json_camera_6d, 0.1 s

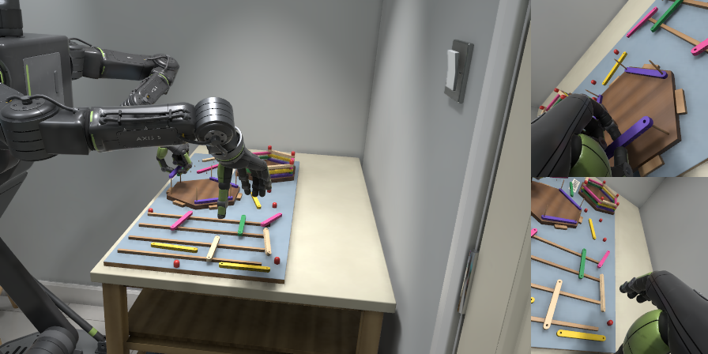R -58 48 988, -3 92 40, 44 -35 83, 96, tips 15 -12 123, 21 106 124, 4 106 125, -13 107 122, -28 104 102. L -259 -8 1434, 2 89 46, -99 -4 10, 1, tips 18 -35 106, 18 -57 108, 7 -44 65, -10 -42 58, -22 -41 53. Base. Camera 557, 5 -94 -34
{"right": {"position": [-0.058, 0.048, 0.988], "rotation": [-0.898, -0.195, 0.394, 0.439, -0.346, 0.829], "gripper": 0.096, "thumb": [0.015, -0.012, 0.123], "index": [0.021, 0.106, 0.124], "middle": [0.004, 0.106, 0.125], "ring": [-0.013, 0.107, 0.122], "little": [-0.028, 0.104, 0.102]}, "left": {"position": [-0.259, -0.008, 1.434], "rotation": [-0.110, 0.457, -0.883, -0.994, -0.037, 0.104], "gripper": 0.001, "thumb": [0.018, -0.035, 0.106], "index": [0.018, -0.057, 0.108], "middle": [0.007, -0.044, 0.065], "ring": [-0.010, -0.042, 0.058], "little": [-0.022, -0.041, 0.053]}, "base": [0.000, 0.000, 0.000]}

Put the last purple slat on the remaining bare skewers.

{"right": {"position": [-0.057, 0.048, 0.988], "rotation": [-0.898, -0.196, 0.394, 0.439, -0.347, 0.828], "gripper": 0.096, "thumb": [0.015, -0.012, 0.123], "index": [0.021, 0.106, 0.124], "middle": [0.004, 0.106, 0.125], "ring": [-0.013, 0.107, 0.122], "little": [-0.028, 0.104, 0.102]}, "left": {"position": [-0.259, -0.004, 1.435], "rotation": [-0.110, 0.458, -0.882, -0.994, -0.038, 0.104], "gripper": 0.000, "thumb": [0.018, -0.038, 0.104], "index": [0.019, -0.054, 0.107], "middle": [0.007, -0.044, 0.065], "ring": [-0.010, -0.042, 0.057], "little": [-0.021, -0.040, 0.053]}, "base": [0.000, 0.000, 0.000]}
